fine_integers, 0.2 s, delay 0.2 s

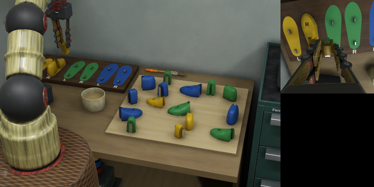R 786 238 940, 0 -1 -100, -11 -99 1, 26. Base. Camera -885 -600 1822, 81 24 -53, 27 -96 -2
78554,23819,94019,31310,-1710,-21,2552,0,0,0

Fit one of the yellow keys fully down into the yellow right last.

78207,29429,91549,31453,-237,29,0,0,16,2
